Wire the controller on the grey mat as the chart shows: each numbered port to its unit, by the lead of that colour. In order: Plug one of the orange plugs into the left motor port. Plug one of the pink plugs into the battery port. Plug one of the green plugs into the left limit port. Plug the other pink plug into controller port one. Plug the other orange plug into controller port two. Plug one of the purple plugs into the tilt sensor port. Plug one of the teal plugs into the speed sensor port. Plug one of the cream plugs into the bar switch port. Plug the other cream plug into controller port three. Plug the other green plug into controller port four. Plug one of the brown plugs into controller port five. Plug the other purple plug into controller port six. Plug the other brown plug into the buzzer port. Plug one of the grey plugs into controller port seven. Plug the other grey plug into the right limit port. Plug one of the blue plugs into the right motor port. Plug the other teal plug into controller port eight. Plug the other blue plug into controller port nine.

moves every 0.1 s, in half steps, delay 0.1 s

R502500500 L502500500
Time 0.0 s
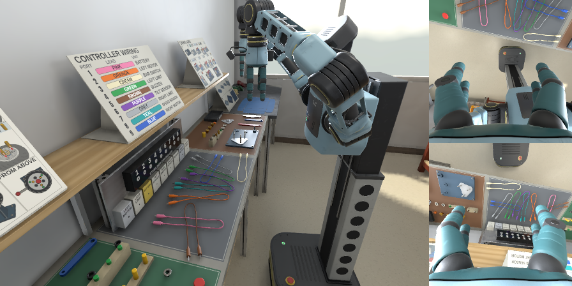C526 R533544518500600500489500401112t519434631i519566631m481566631r481434631e578525568 L531547437500600500510500599111t519566631i519434631m481434631r481566631e567528381

R502494500 L502494500
R502480500e498482498 L502480500e498482502
R504460500e500464498 L504460500e498462502
R504444500e500448498 L504444502e498446502
R504436502e498442496 L504436502e498440504
R504436502e498442496 L504436502e498440504
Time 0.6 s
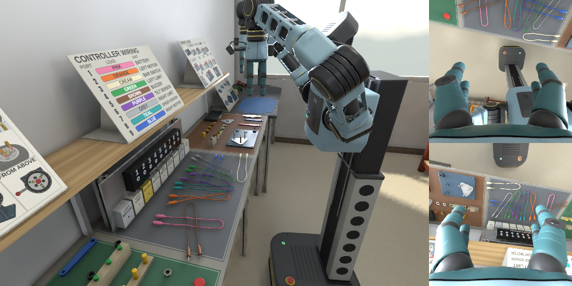C526 R533539518500600500489500401112t519434631i519566631m481566631r481434631e578520567 L531542437500600500510500599111t519566631i519434631m481434631r481566631e567524381

R502446502e498446500 L502446500e498444500
R502464500e498458504 L502464500e498458496
hold
hold
hold
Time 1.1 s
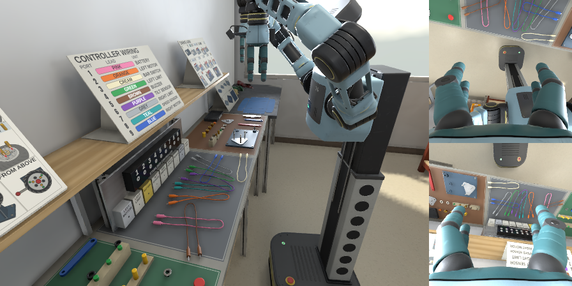C526 R533529518500600500489500401112t519434631i519566631m481566631r481434631e578511568 L531532437500600500511500599111t519566631i519434631m481434631r481566631e567514381

hold
hold
L504502508504502498500
L507510520512506496500
L509520540526510489500
L514528562542516483500
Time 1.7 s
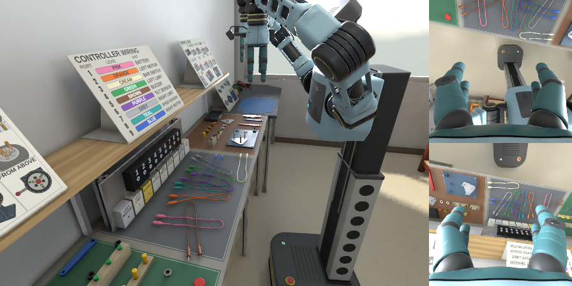C526 R533529518500600500489500401112t519434631i519566631m481566631r481434631e578510568 L532533439502600503512497599111t519566631i519434631m481434631r481566631e567514381

L522530585557518475500
L533526603575518466500
L541510617591514456500e475560471
L545484623605506447500
L539452617614494437500
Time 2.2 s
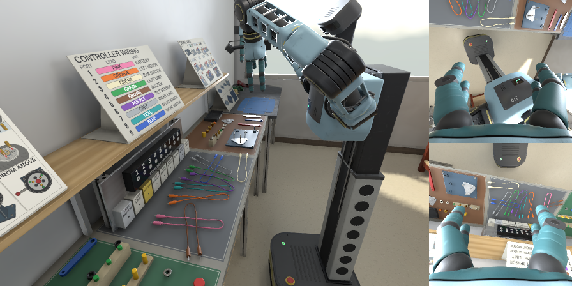C526 R533529518500600500489500401112t519434631i519566631m481566631r481434631e578510568 L537538458524587544518452586111t519566631i519434631m481434631r481566631e562522377

L521420604620480427500
L484396578622462417500
L437388544620444405500
L384402507609426391500
L333444468593410378500
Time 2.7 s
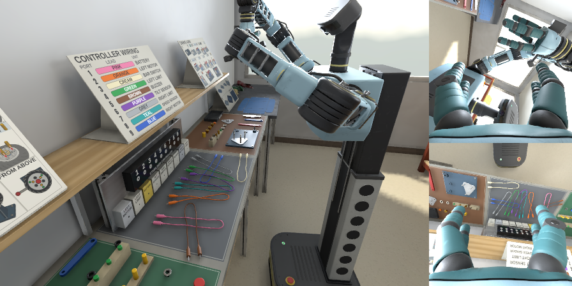C526 R533529518500600500489500401112t519434631i519566631m481566631r481434631e578510568 L537519477535510593467408522111t519566631i519434631m481434631r481566631e559538369

L298508433571400366500
L286590407546396357500
L303678391522398347500
Re498500498 L349756384500406342500e569556460
L417810380478416343500e575540464
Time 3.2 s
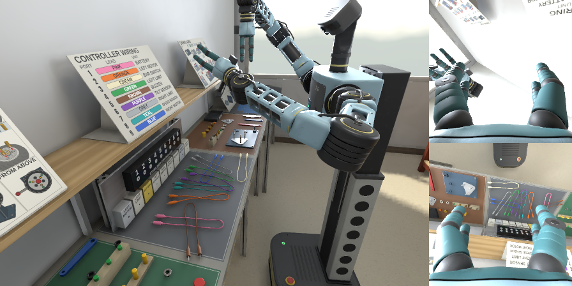C526 R533529518500600500489500401112t519434631i519566631m481566631r481434631e578510568 L496528463455475586417475449111t519566631i519434631m481434631r481566631e568556360

L483826374454428353500e569524472
L537810367435442370500e561512478
L576772358421458386500e550502485
L606730357417474398500e540496489
L631688363422486406500e534492491
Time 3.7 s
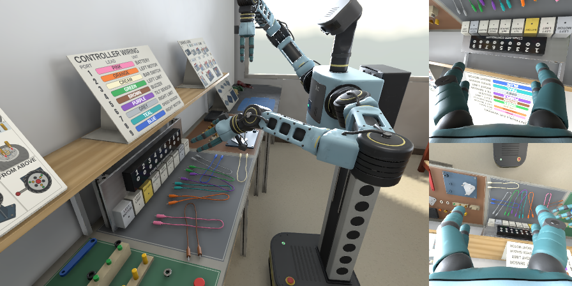C526 R533529518500600500489500401112t519434631i519566631m481566631r481434631e578510568 L493590436433555550449515416111t519566631i519434631m481434631r481566631e582561353

L643648372428496412500
L647612386436502418500
L640578402446508425500
L626552419456508433500
L604530435467508445500
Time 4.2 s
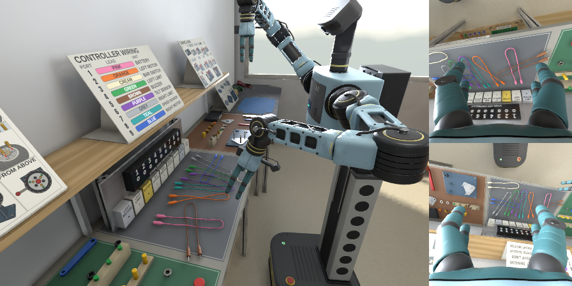C526 R533529518500600500489500401112t519434631i519566631m481566631r481434631e578510568 L521617411476596514455502411111t519566631i519434631m481434631r481566631e589559351

L579516452475506459500
L553508471483506472500
L530504485490504484500
hold
hold
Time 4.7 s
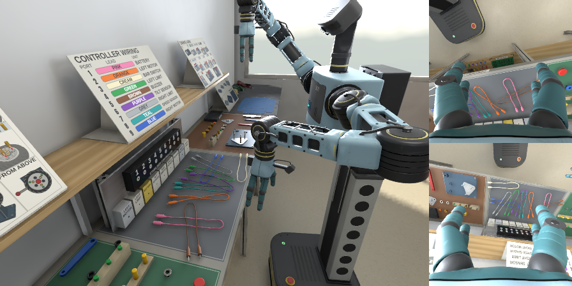C526 R533529518500600500489500401112t519434631i519566631m481566631r481434631e578510568 L534620403499600501451500413111t519566631i519434631m481434631r481566631e591558351

hold
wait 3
L504496502
hold
hold
L504498502
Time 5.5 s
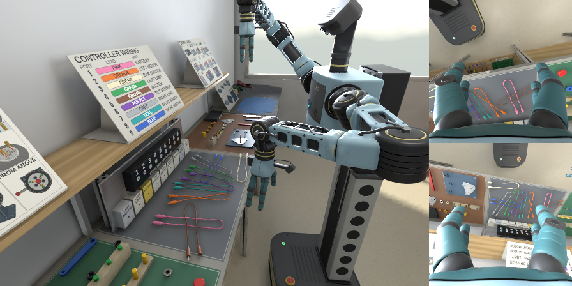C526 R533529518500600500489500401112t519434631i519566631m481566631r481434631e578510568 L535620403500600500451500413111t519566631i519434631m481434631r481566631e590558351

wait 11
R502500500
R502504494494494500500
R504512482486486496500
R505520464474476495500e490516512
R507526444460466493500e486524518
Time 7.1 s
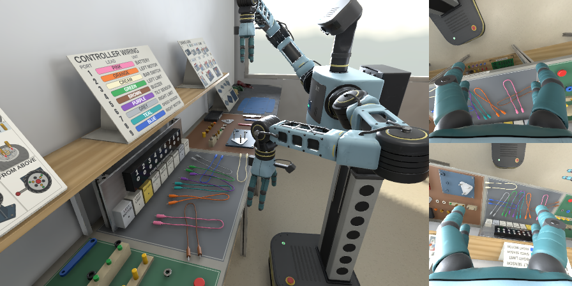C526 R533530516501600496493496400112t519434631i519566631m481566631r481434631e577511568 L535620403500600500451500413111t519566631i519434631m481434631r481566631e591558351

R512530426444458491500e485532524
R520524407428450490500e481544532
R527512395412448490500e479554539
R533492387396448493500e477564543
R533466387382456493500e481574546
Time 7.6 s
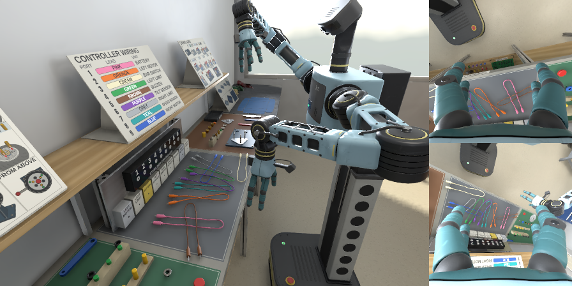C526 R536535498514589457522455413112t519434631i519566631m481566631r481434631e574517573 L535620403500600500451500413111t519566631i519434631m481434631r481566631e591558351

R527438397370468495500e485582550
R512410418362486495500e491592554
R487390448358508494500e499598558
R452386485362532489500e507602558
R411400524372560483500e517606558
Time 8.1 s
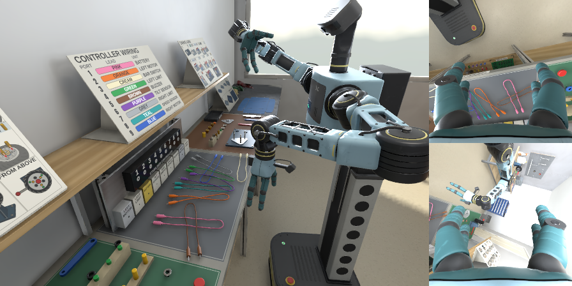C526 R539519478526524406530406484112t519434631i519566631m481566631r481434631e571532582 L535620403500600500451500413111t519566631i519434631m481434631r481566631e591558351

R371436561391584473500e529608557
R342494590419602460500e539604553
R331568612453612445500e551600551
R341650622490614432500e561590546 Le498502498
R377728623526606421500e571580542
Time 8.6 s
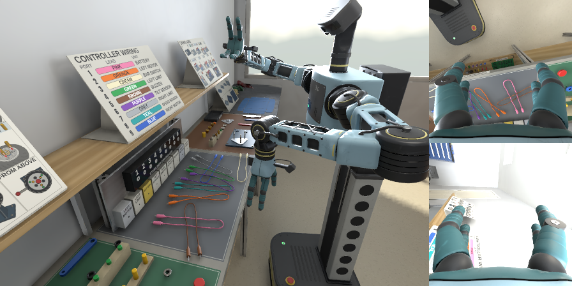C526 R510511492465465413517406531112t519434631i519566631m481566631r481434631e577552593 L535620403500600500451500413111t519566631i519434631m481434631r481566631e591558351

R431794622564588412500e579568538
R497834626598564414500e589554536
R557834629624534419500e589532532
R601802631636500431500e583512526 L502500502
R619748633635472443500e575504520
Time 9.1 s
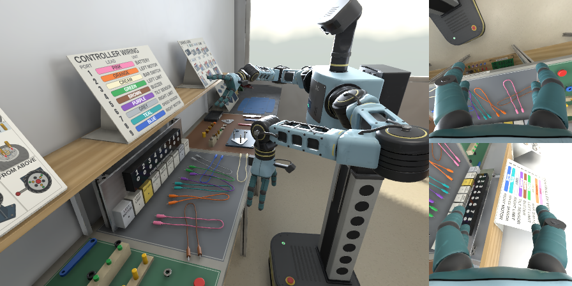C526 R501571518423534446472406481112t519434631i519566631m481566631r481434631e594565601 L535620403500600500451500413111t519566631i519434631m481434631r481566631e591558351

R623696631623452451500e560496512
R619654625609438457500e554490511
R617622617595432460500e546486507
R611596609581428460500
R607574599567428460500
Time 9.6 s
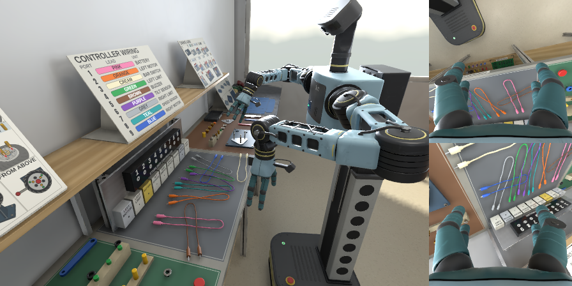C526 R524608543455586475471459413112t519434631i519566631m481566631r481434631e608564604 L535620403500600500451500413111t519566631i519434631m481434631r481566631e590558351

R600556590555430461500
R592542578545434461500
R584532566535440463500
R573524554527448467500
R561516544519458472500
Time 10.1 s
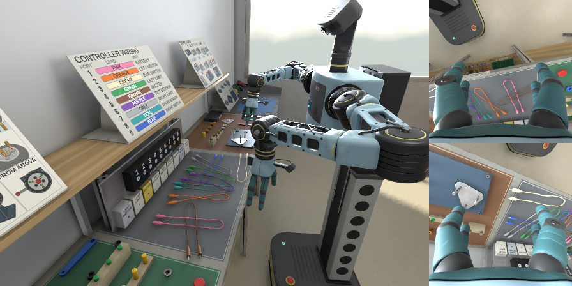C526 R544619560486599493510495401112t519434631i519566631m481566631r481434631e615560605 L535620403500600500451500413111t519566631i519434631m481434631r481566631e590558351

R549510533513468478500
R535504523510478484500
R522502513506486490500
hold
hold
